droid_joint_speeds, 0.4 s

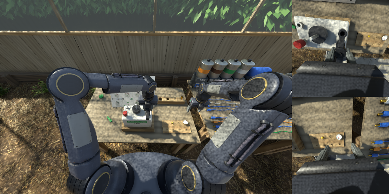R joints 0 26 -21 100 -13 49 -10, 444 -349 196, 0 0 -100, 0 -100 0, 72. L joints -18 40 24 95 -34 65 57, 422 -14 247, 0 0 -100, -2 -100 0, 34. Torso joints 506. Base. Head 0 49. Camera 51 -1 797, 66 0 -75, 0 -100 0

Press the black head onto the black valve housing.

[0.00, 0.00, 0.00, 0.00, 0.00, 0.00, 0.00, 0.35, 0.00, 0.02, -0.01, 0.01, 0.00, -0.02, 0.00, 0.59, 0.000, 0.000, 0.000, 0.000, 0.00, 0.00]
